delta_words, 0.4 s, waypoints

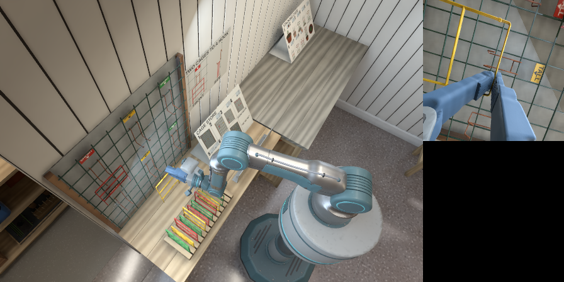R -178 1200 532, -93 9 37, -7 -100 5, 2. Base. Camera 1467, 2 87 50, 100 -2 0

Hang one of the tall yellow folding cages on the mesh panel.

R left 33 up 1 away 25 close 2 B500500500
